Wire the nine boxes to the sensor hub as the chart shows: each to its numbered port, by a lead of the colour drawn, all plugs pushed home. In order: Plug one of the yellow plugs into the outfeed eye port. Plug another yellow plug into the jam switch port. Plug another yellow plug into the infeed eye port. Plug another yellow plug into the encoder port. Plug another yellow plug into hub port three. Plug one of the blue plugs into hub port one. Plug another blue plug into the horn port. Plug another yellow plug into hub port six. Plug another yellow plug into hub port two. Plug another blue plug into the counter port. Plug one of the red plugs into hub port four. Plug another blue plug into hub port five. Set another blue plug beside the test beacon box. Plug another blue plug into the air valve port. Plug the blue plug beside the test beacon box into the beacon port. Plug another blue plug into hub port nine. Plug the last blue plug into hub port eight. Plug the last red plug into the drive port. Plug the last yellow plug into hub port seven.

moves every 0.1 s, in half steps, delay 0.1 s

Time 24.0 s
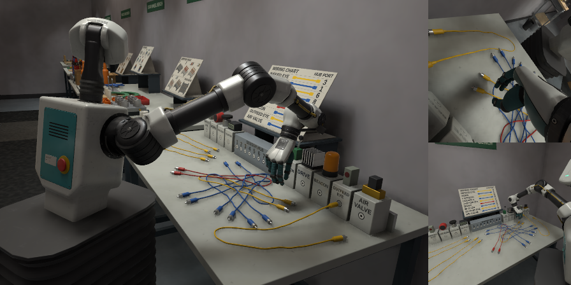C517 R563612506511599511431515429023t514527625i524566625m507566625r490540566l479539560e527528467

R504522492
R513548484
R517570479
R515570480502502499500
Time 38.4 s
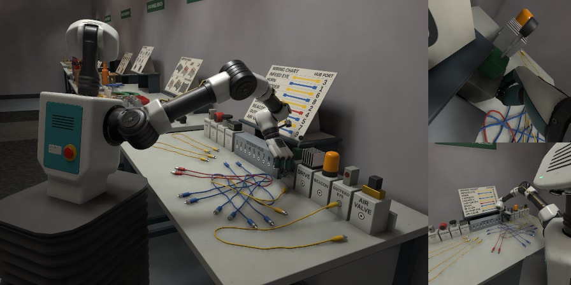C517 R570619536500600500549500413000t516545623i523553625m506550624r491540561l479540554e519529502

R492442496i500510500m500513502
R481440491m500506501r500500502l500500502
R464448484
R443464474
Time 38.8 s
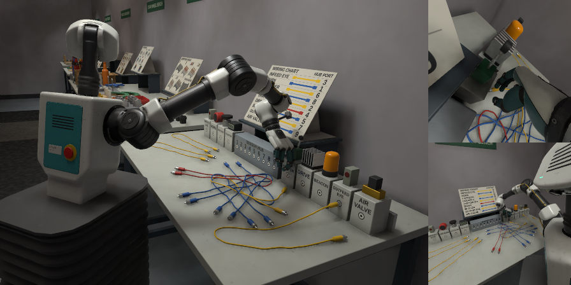C517 R569610535500600501549500413021t515529624i524565625m506565625r491540564l479539559e518524497

R430478466r499501501
R423490463
R434494468
R453496479
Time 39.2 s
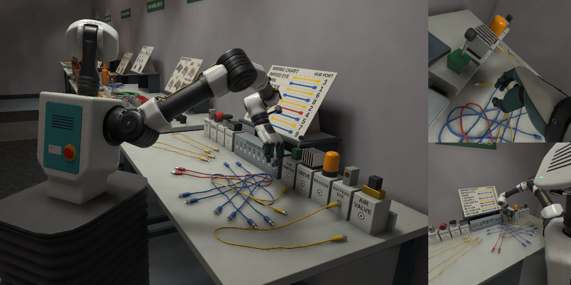C517 R556605529501600501550500413022t515528624i523566625m506566625r490540566l479539559e517521485

R473498490
R487498495
hold
hold
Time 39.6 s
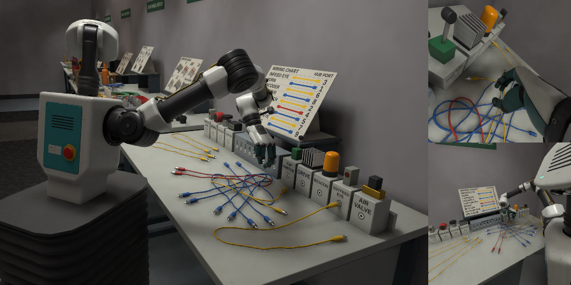C517 R550605526501600500549500413022t515528624i523566625m506566625r490540566l479539559e517521481

hold
R529510492500476500500
R560526485500452500500
R576534479500440500500
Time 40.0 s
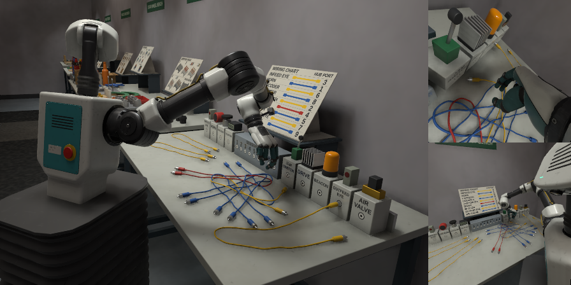C517 R554607526500600500558500419022t515528624i523566625m506566625r490540566l479539559e518522479

R572532481500442500500
R544520489499460498500
R517506496
hold
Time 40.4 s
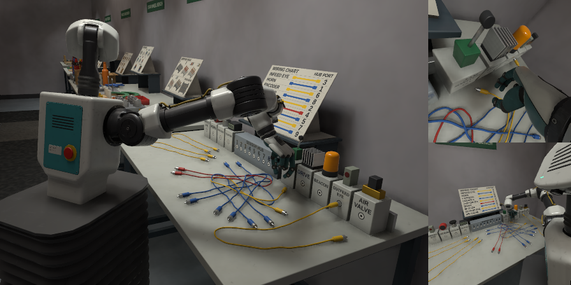C517 R566613523499600500581501442022t515528624i523566625m506566625r490540566l479539559e523536466

hold
hold
B498499502
B492494507
